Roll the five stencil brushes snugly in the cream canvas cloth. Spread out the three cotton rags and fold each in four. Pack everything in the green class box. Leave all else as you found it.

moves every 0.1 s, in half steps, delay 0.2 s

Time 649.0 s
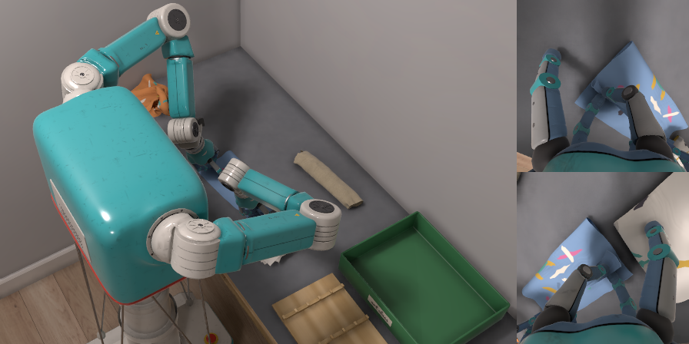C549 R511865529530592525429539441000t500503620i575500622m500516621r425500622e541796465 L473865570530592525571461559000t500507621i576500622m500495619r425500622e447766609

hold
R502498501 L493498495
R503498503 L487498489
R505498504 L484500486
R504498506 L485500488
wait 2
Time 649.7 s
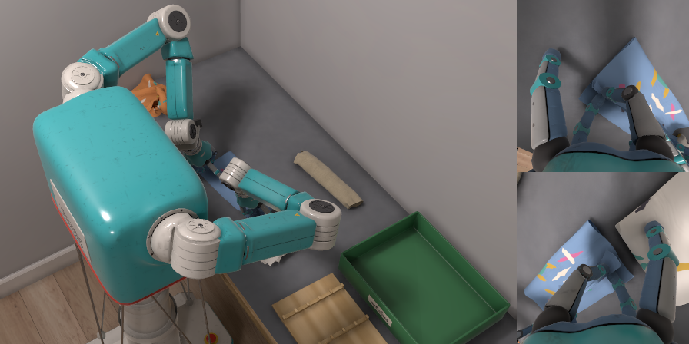C549 R512865530530592525429539441000t500503620i575500622m500516621r425500622e541796465 L471865568530592525571461559000t500507621i576500622m500495619r425500622e447768608

hold
Li500500499m500514491
Rt500500498i506500498m500489495r494500498 Lt500497497i506500497m500505496r495500498
Rt500480503i511500494m500504500r486500492 Lt500512501i512500494m500488502r488500494
Rt500467503i515500491m500514502r485500491 Lt500522502i515500491m500475504r484500491
Rt500472502i514500490m500518503 Lt500523503i512500492m500473505
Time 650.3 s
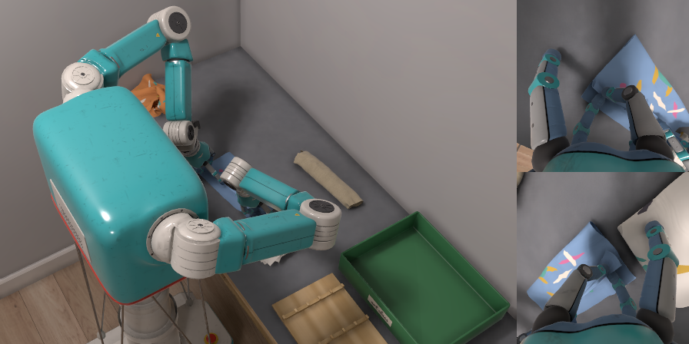C549 R513865531530592525429539441000t500503620i577500621m500516621r423500621e541796465 L470865568530592525571461559000t500507621i576500621m500495619r424500621e447768608

Rt500482501m500513503r490500493 Lm500482503r491500493
Ri507500495 Lt500506500i505500496
Lm500495501r495500496
Rt500499500m500501500r498500498 Li503500497m500495501
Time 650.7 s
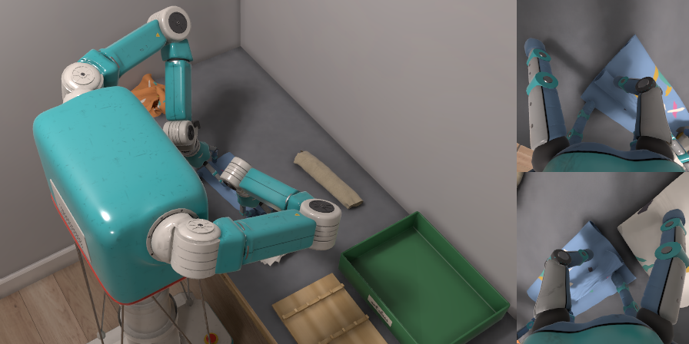C549 R513865531530592525429539441044t500471623i592500612m500529623r408500612e541796465 L470865568530592525571461559044t500530623i591500613m500473623r408500613e447768608

Li503500497m500494501
Li503500497
Li502500498m500493501
Lm500493501
Lm500493501
Li502500498m500492501
Lm500492502
Li504500496
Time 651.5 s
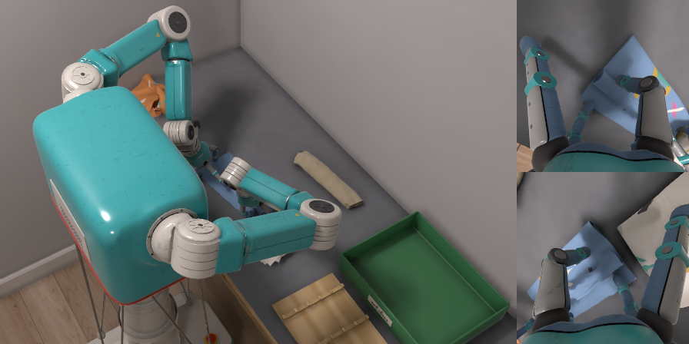C549 R513865531530592525429539441050t500468623i596500609m500532623r404500608e541796465 L470865568530592525571461559049t500532623i592500613m500470622r404500609e447768609

Lm500492502
hold
Lm500492502
R498494499494500506500 L500498500495500507500m500491502e503484499
R500490500485498514500 L503494503488500515500e497468501
R502490501481498519500 L506490506483500519500m500492502
R499490502478500522500 L509488505480500523500
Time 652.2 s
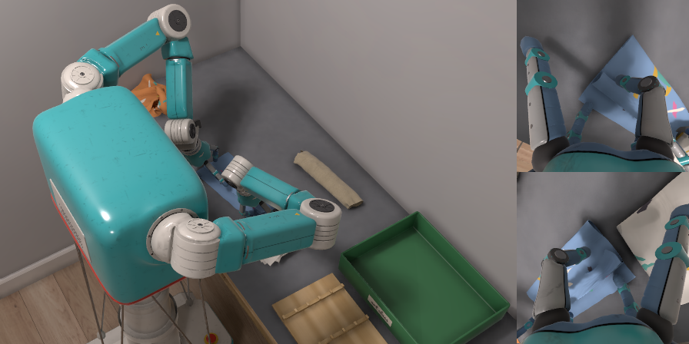C549 R512865530527594522428534440050t500468623i596500609m500532623r404500608e541795465 L470865568526594523572465560052t500532623i592500612m500467623r404500609e447767608

R499488502478500522500 L511486506479500524500m500502500e500452494
R499488502478500522500 L509486505479502524500m500506499
R502490501477500524500 L509488505481502525500e499478496
R501492503475500523500 L509492505481500525500m500504499e492498506
